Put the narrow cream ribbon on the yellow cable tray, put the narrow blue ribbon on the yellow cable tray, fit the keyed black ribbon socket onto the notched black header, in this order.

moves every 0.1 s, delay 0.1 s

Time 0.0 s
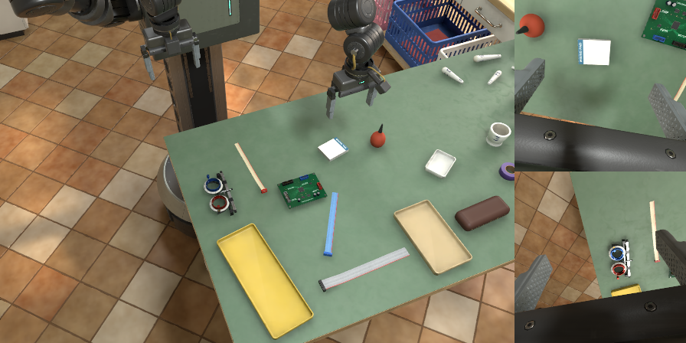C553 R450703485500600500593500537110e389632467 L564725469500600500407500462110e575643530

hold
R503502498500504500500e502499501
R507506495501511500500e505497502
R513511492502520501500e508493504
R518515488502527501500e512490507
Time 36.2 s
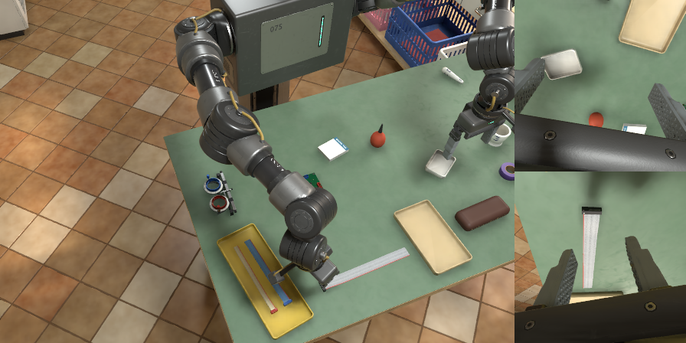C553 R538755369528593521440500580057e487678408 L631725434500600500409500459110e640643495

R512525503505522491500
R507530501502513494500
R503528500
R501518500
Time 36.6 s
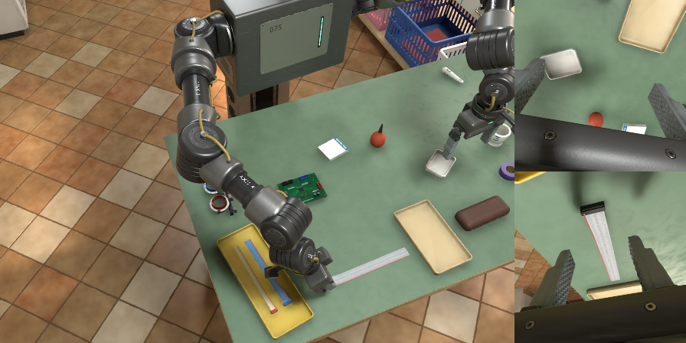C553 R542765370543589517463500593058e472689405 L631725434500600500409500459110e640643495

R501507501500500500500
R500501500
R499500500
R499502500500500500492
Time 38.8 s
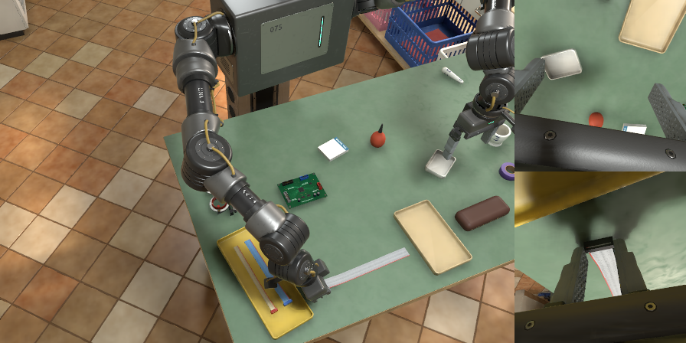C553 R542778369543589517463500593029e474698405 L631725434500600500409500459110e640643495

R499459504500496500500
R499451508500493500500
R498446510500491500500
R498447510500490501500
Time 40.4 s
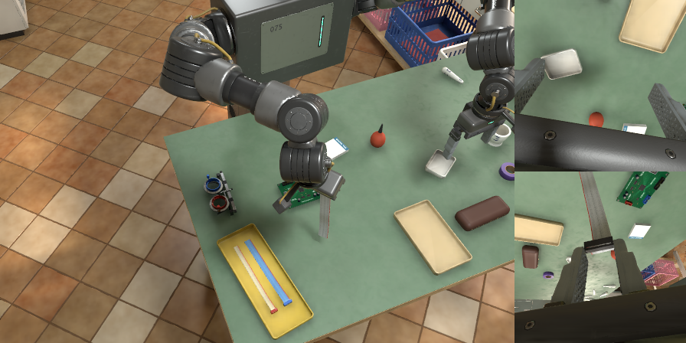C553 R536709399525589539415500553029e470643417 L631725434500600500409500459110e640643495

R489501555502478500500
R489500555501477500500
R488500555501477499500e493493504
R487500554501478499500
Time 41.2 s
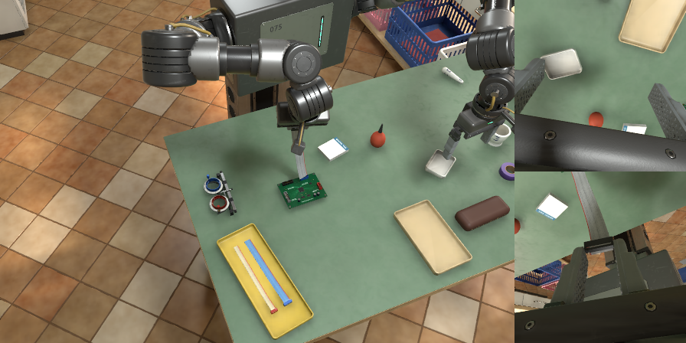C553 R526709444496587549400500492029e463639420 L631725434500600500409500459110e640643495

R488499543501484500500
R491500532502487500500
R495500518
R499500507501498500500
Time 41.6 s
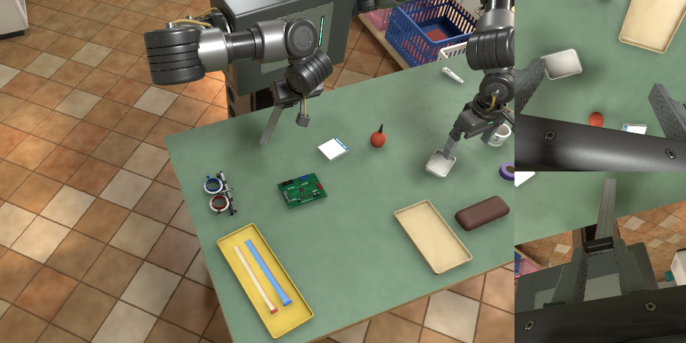C553 R521709462484587547405500469029e465638420 L631725434500600500409500459110e640643495

hold
hold
hold
hold
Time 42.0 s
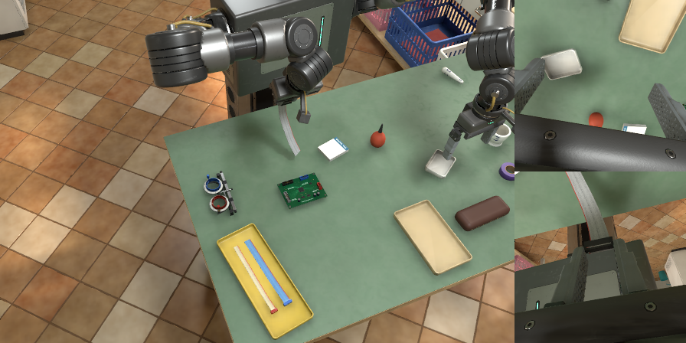C553 R520709464483586547406500467029e466639420 L631725434500600500409500459110e640643495

R501500500
hold
hold
hold
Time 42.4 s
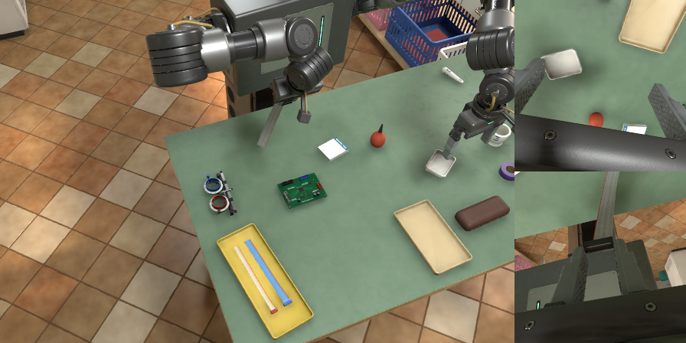C553 R521709464483587547406500467029e466639420 L631725434500600500409500459110e640643495

hold
hold
hold
hold
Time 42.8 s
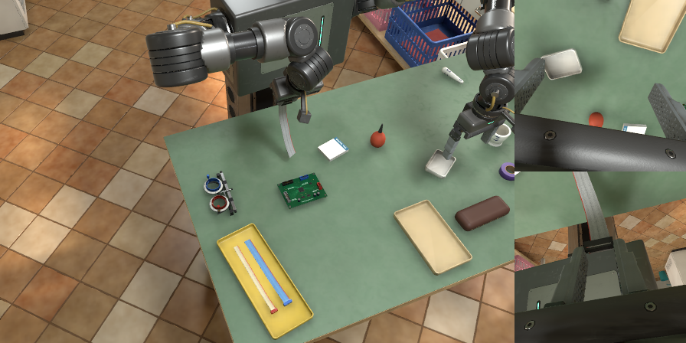C553 R521709464483587547406500467029e466639420 L631725434500600500409500459110e640643495

B495500500
B481500500
B466500500
R497498507 B457500500
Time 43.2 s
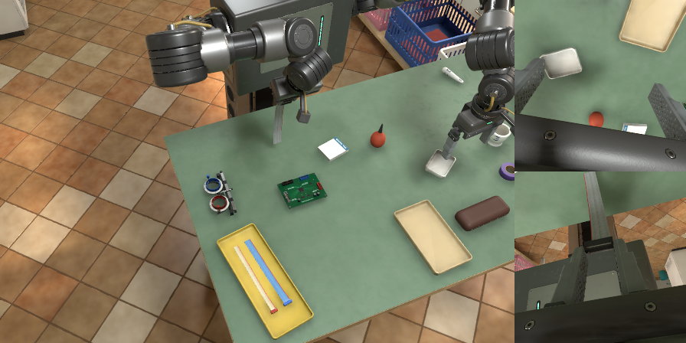C553 R520710465483586548405500467029e464639423 L630726435500600501409500459110e639643498

B456500500
B464500501
B480500501
hold
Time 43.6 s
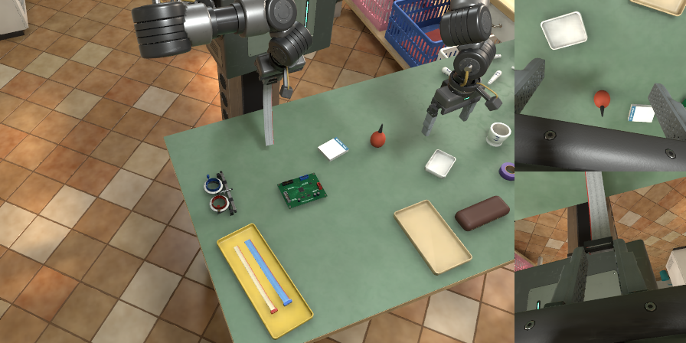C553 R511709484484587546405500467029e457639439 L622724454500600499409500459110e632643513

hold
hold
hold
hold
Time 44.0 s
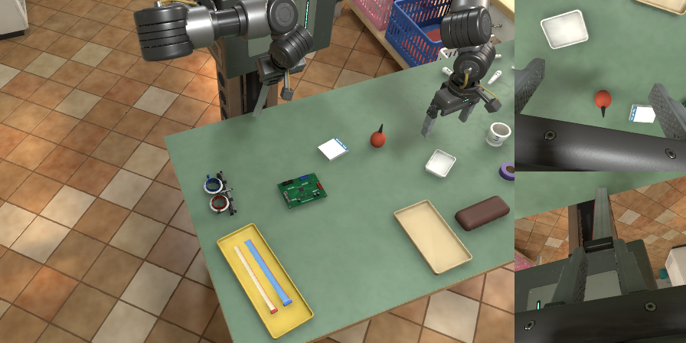C553 R512710482483586548406500467029e457639440 L623726453500600500409500459110e631643515

hold
hold
hold
hold
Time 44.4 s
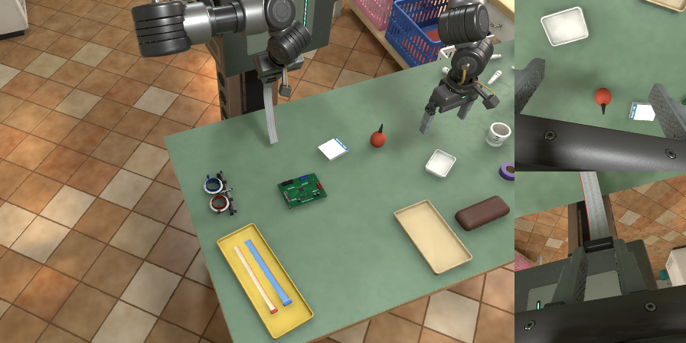C553 R511709484484587547405500467029e457639440 L622725454500600500409500459110e631643515

hold
hold
hold
hold
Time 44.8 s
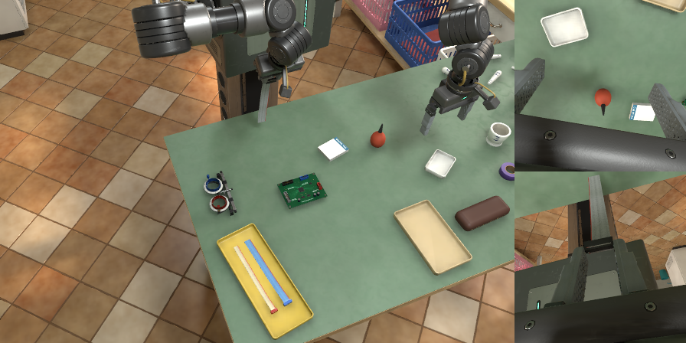C553 R511709484484587547405500467029e457639440 L622725454500600500409500459110e631643515

R503509493
R505518486
R507528479
R509534473
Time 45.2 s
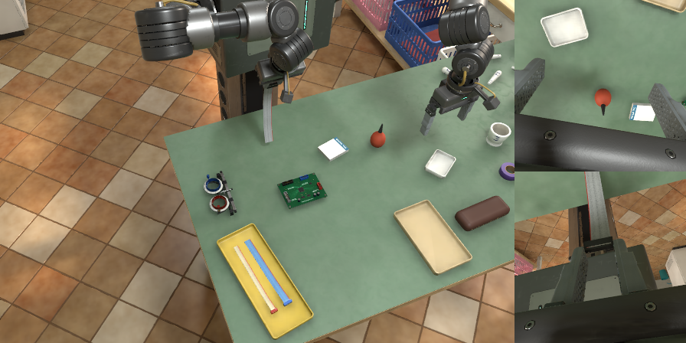C553 R513713481483586548405500467029e458641439 L622725454500600500409500459110e631643515

R511538470
R511539470
R511540470
R511541470e519519494
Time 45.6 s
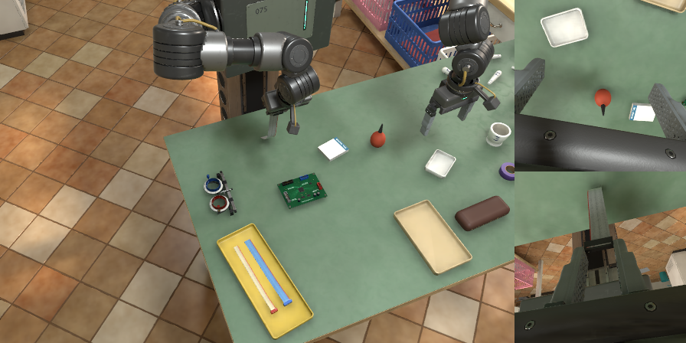C553 R517728469483586548406500467029e465649435 L622725454500600500409500459110e631643515

R511543470
R511544471
R509543474
R508543478499499499500
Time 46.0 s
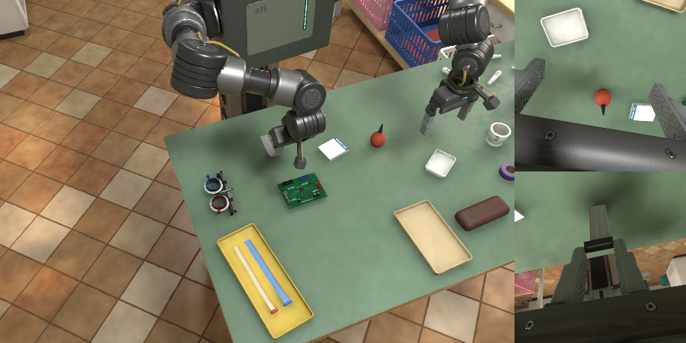C553 R521746457483586548405500467029e474658432 L622725454500600500409500459110e631643515

R506540485
R504537490
R502529494
R502522497
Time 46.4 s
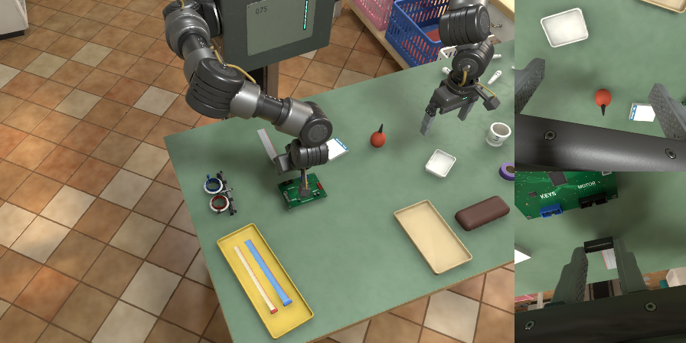C553 R523763450483586547406500466029e480669431 L622725454500600500409500459110e631643515

R501512499
hold
hold
hold
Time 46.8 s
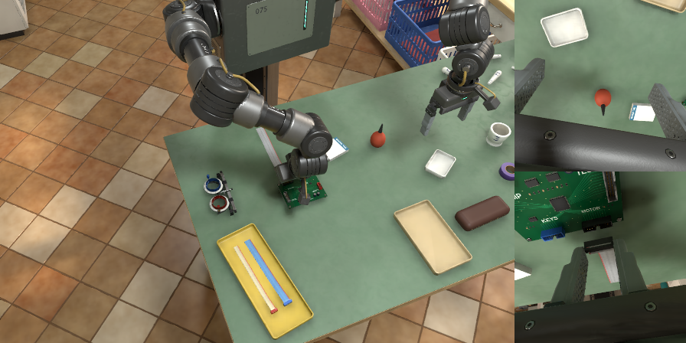C553 R524769449483587547406500466029e482674430 L622725454500600500409500459110e631643515

hold
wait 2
R499500499
hold
hold
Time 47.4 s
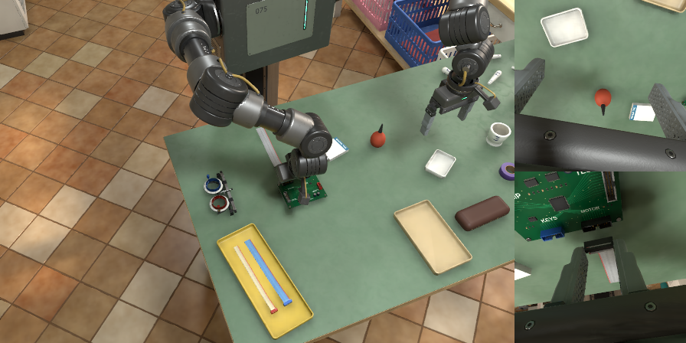C553 R523769449483587547406500466029e482674430 L622725454500600500409500459110e631643515

hold
R500503500
R500506500500499501500
R500507500
R501507500
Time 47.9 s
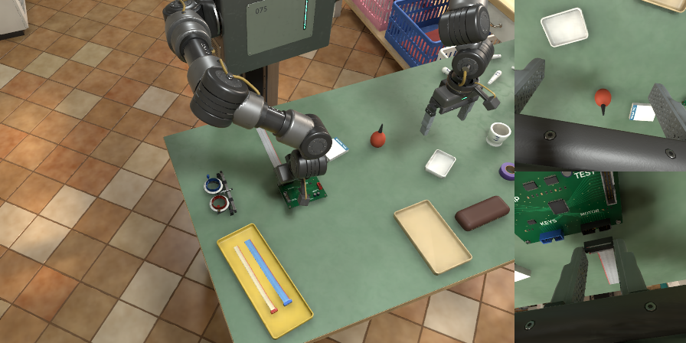C553 R523770448483587547406500466029e482674430 L622725454500600500409500459110e631643515

R501505500
R500503501
hold
R500501500
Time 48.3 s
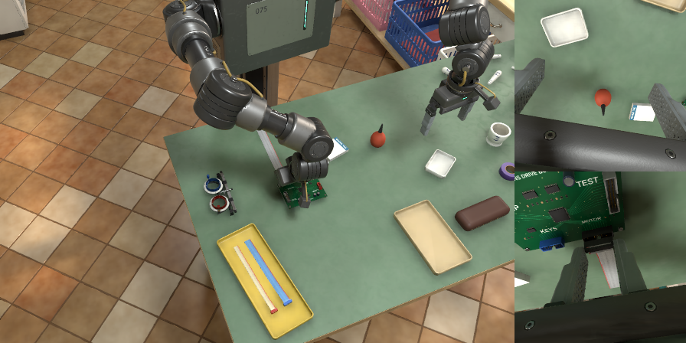C553 R523772448482586547406499466029e483676430 L622725454500600500409500459110e631643515

hold
hold
hold
R499501500
R499502500
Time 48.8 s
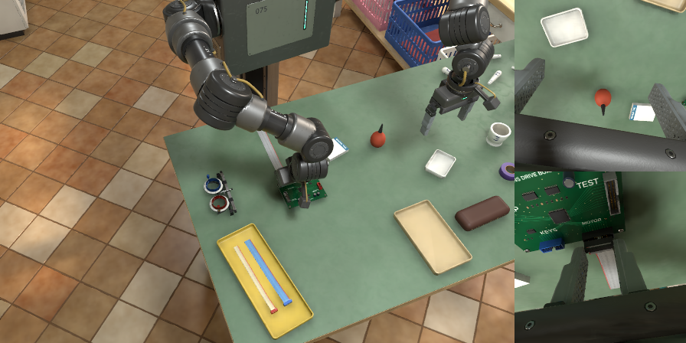C553 R524772448482587547406499466029e484676430 L622725454500600500409500459110e631643515

R499503500
R500503500
R500504500
hold
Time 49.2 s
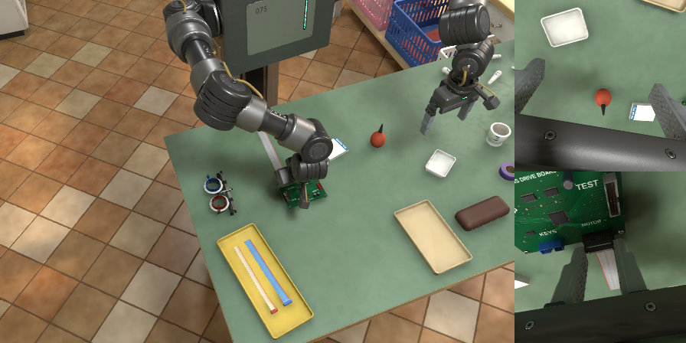C553 R523773448482586547406500466029e484677430 L622725454500600500409500459110e631643515

hold
R500505500
R499507500
R499508501
R499510500
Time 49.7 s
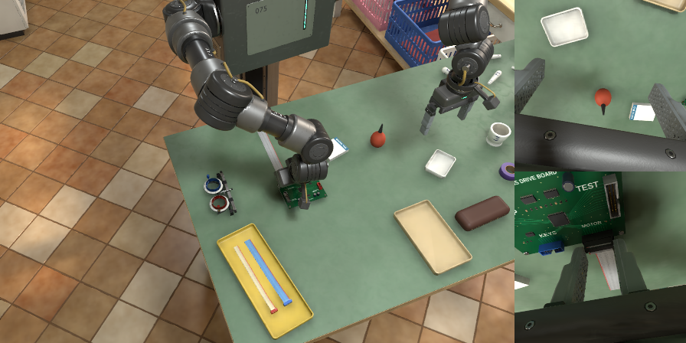C553 R523773448482586547406499466029e484677430 L622725454500600500409500459110e631643515

R500511500
R500512500
R499513500
R499513501
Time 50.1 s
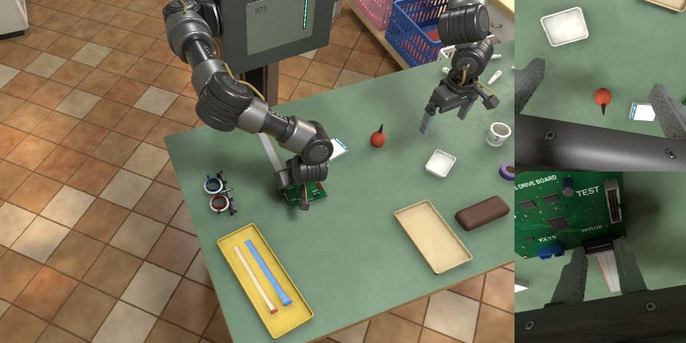C553 R523775448482586547406499466029e485678430 L622725454500600500409500459110e631643515

hold
hold
R499507501
R500501501499500500511
R500500501
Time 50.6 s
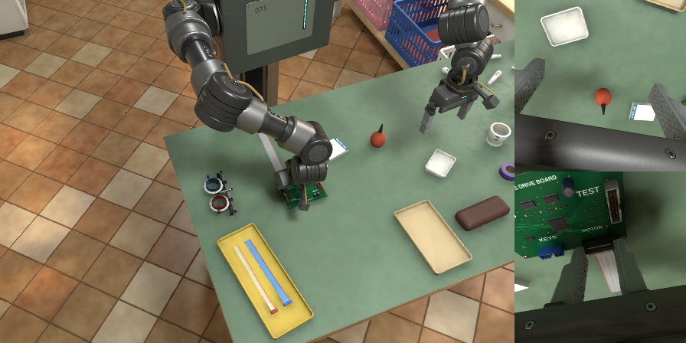C553 R523775448483586547406500466029e484678430 L622725454500600500409500459110e631643515

hold
hold
R499499500498500500500e499494500
R499497499490500497500
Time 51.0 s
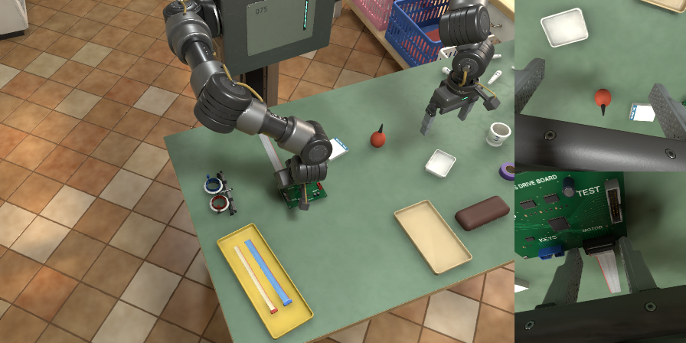C553 R523775449483587547406500466040e483678430 L622725454500600500409500459110e631643515

R500494499481500493500
R501494499475500490500
R501496499474500489500
R501497499478500490500
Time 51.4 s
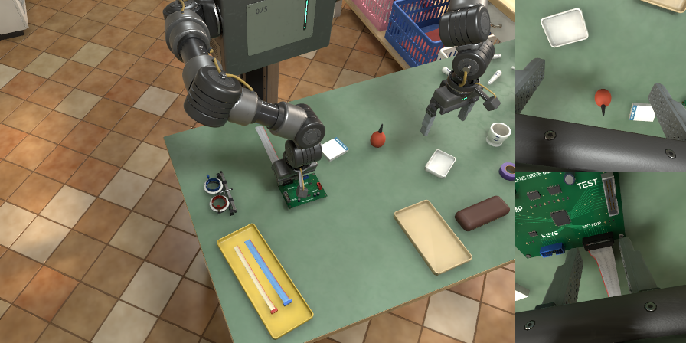C553 R523773448490596525406499466040e478672429 L622725454500600500409500459110e631643515

R501498499483500493468
R501499498491500496500
hold
hold
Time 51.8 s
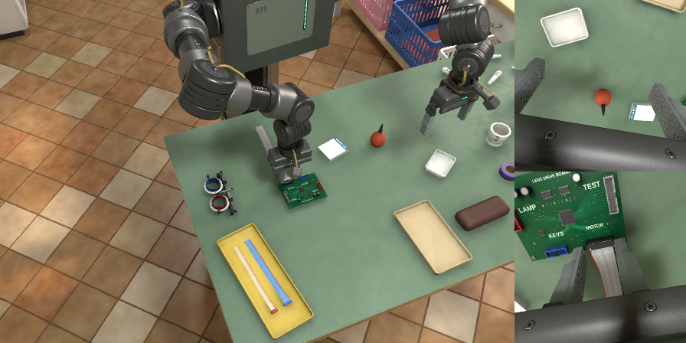C553 R524772448500600500406500466023e476668430 L622725454500600500409500459110e631643515

R499501500500500500500
hold
hold
R500502500
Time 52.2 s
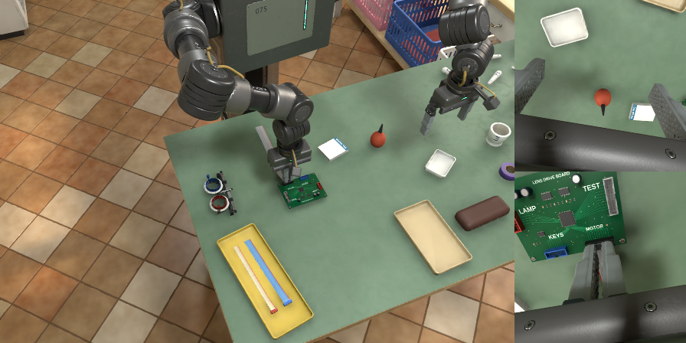C553 R524772448500600500406501466006e476668430 L622725454500600500409500459110e631643515

R500505500
R500506500
R500506500e504501501
R500505500e503500501
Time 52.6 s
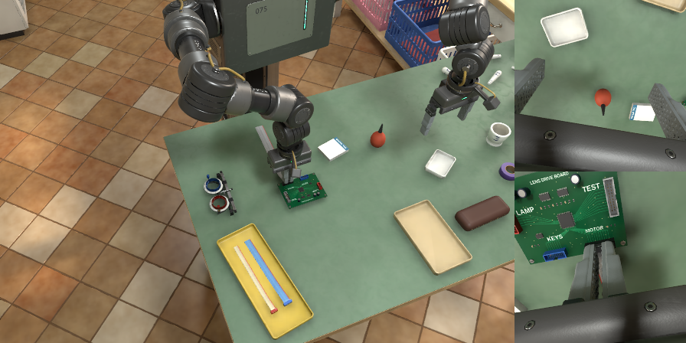C553 R524774448500600500406500466006e476670429 L622725454500600500409500459110e631643515

R500506500e504503501
R500508500e502508499
R500510500500500500500e503509499
R500513500
